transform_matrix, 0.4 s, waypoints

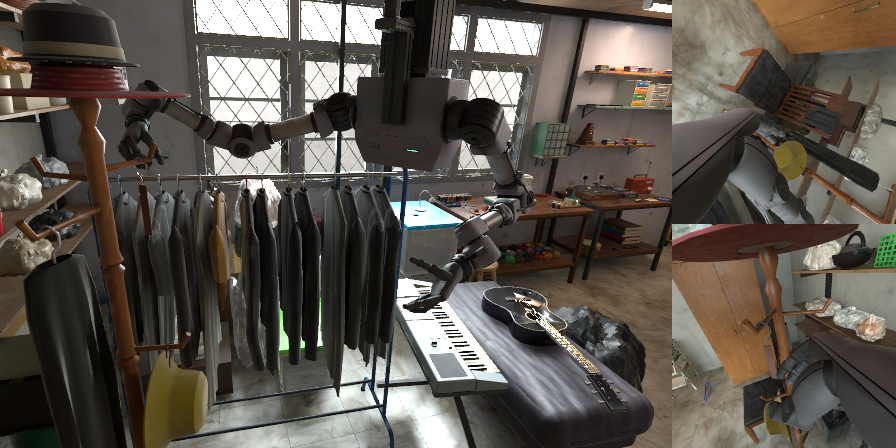R 541 -505 1491, -16 66 -73, 97 25 1, 31, tips 15 24 124, 23 70 126, 5 70 125, -11 40 66, -27 38 60. L 297 185 1243, 64 -76 15, -46 -21 86, 96, tips 15 12 123, 26 -105 124, 5 -106 125, -16 -106 122, -40 -102 103. Base. Camera 1139 523 1702, -78 -53 -33, -57 82 3
right matrix: -0.185 0.969 -0.165 0.541 0.709 0.247 0.661 -0.505 0.681 0.005 -0.732 1.491; gripper: 0.031; thumb: 0.015 0.024 0.124; index: 0.023 0.070 0.126; middle: 0.005 0.070 0.125; ring: -0.011 0.040 0.066; little: -0.027 0.038 0.060
left matrix: 0.621 -0.456 0.638 0.297 0.620 -0.211 -0.755 0.185 0.479 0.864 0.152 1.243; gripper: 0.096; thumb: 0.015 0.012 0.123; index: 0.026 -0.105 0.124; middle: 0.005 -0.106 0.125; ring: -0.016 -0.106 0.122; little: -0.040 -0.102 0.103
base: 0.000 0.000 0.000

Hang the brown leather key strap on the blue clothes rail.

right matrix: -0.184 0.969 -0.164 0.541 0.709 0.246 0.661 -0.505 0.681 0.005 -0.733 1.490; index: 0.022 0.070 0.125; little: -0.027 0.037 0.060
left matrix: 0.621 -0.456 0.638 0.297 0.620 -0.212 -0.755 0.185 0.479 0.865 0.151 1.243
base: 0.058 -0.008 0.031
